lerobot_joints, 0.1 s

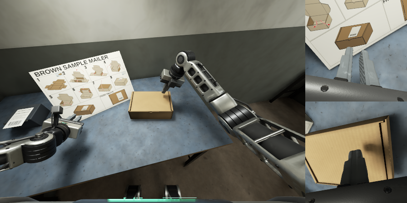R joints 51 12 -36 74 52 -96 37, 545 -64 125, 9 34 -94, 0 -94 -34, 0. L joints 17 86 -64 136 -16 -63 77, 380 359 108, 81 22 -54, -4 -90 -43, 13. Torso joints 447. Base. Head 0 49. Camera 118 0 518, 66 0 -75, 0 -100 0
{"right_j1.pos": 51.4, "right_j2.pos": 12.0, "right_j3.pos": -36.4, "right_j4.pos": 74.0, "right_j5.pos": 51.6, "right_j6.pos": -95.7, "right_j7.pos": 36.9, "right_grip.pos": 0, "left_j1.pos": 16.6, "left_j2.pos": 86.0, "left_j3.pos": -64.4, "left_j4.pos": 135.6, "left_j5.pos": -16.1, "left_j6.pos": -63.0, "left_j7.pos": 76.7, "left_grip.pos": 12, "t1.pos": 447.4, "forward.pos": 0.0, "left.pos": 0.0, "turn_left.pos": 0.0, "pan.pos": -0.1, "tilt.pos": 48.6}

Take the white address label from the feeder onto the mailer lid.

{"right_j1.pos": 51.6, "right_j2.pos": 13.5, "right_j3.pos": -35.5, "right_j4.pos": 74.0, "right_j5.pos": 52.4, "right_j6.pos": -96.3, "right_j7.pos": 35.5, "right_grip.pos": 0, "left_j1.pos": 12.6, "left_j2.pos": 90.7, "left_j3.pos": -67.2, "left_j4.pos": 131.9, "left_j5.pos": -28.9, "left_j6.pos": -61.9, "left_j7.pos": 81.5, "left_grip.pos": 15, "t1.pos": 447.4, "forward.pos": -0.1, "left.pos": 0.0, "turn_left.pos": 0.0, "pan.pos": 0.1, "tilt.pos": 48.6}
